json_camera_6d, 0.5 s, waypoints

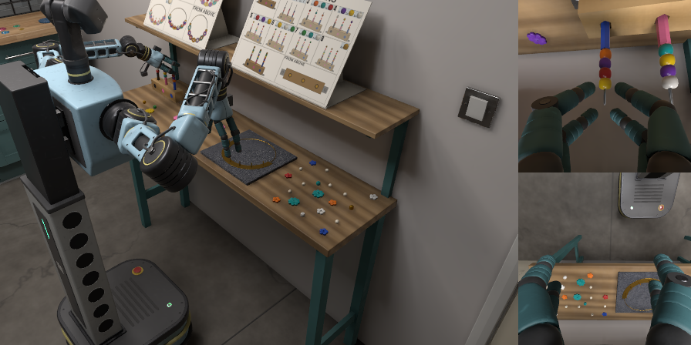R -114 -87 1209, -1 81 58, -68 -43 59, 112, tips 19 -66 131, 19 66 131, -19 66 131, -19 -66 131. L -373 -461 1929, 67 21 71, -56 -49 68, 22, tips 18 19 131, 19 -19 131, -19 -16 130, -19 15 130. Base. Camera 1706, 1 -81 -58
{"right": {"position": [-0.114, -0.087, 1.209], "rotation": [-0.731, 0.392, -0.559, -0.683, -0.433, 0.589], "gripper": 0.112, "thumb": [0.019, -0.066, 0.131], "index": [0.019, 0.066, 0.131], "middle": [-0.019, 0.066, 0.131], "ring": [-0.019, -0.066, 0.131]}, "left": {"position": [-0.373, -0.461, 1.929], "rotation": [-0.486, 0.848, 0.210, -0.555, -0.485, 0.676], "gripper": 0.022, "thumb": [0.018, 0.019, 0.131], "index": [0.019, -0.019, 0.131], "middle": [-0.019, -0.016, 0.130], "ring": [-0.019, 0.015, 0.130]}, "base": [0.000, 0.000, 0.000]}

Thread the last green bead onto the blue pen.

{"right": {"position": [-0.114, -0.087, 1.209], "rotation": [-0.731, 0.392, -0.559, -0.683, -0.433, 0.589], "gripper": 0.112, "thumb": [0.019, -0.066, 0.131], "index": [0.019, 0.066, 0.131], "middle": [-0.019, 0.066, 0.131], "ring": [-0.019, -0.066, 0.131]}, "left": {"position": [-0.406, -0.454, 1.916], "rotation": [-0.494, 0.845, 0.206, -0.555, -0.489, 0.673], "gripper": 0.027, "thumb": [0.018, 0.022, 0.131], "index": [0.019, -0.022, 0.131], "middle": [-0.019, -0.022, 0.131], "ring": [-0.019, 0.022, 0.131]}, "base": [0.000, 0.000, 0.000]}
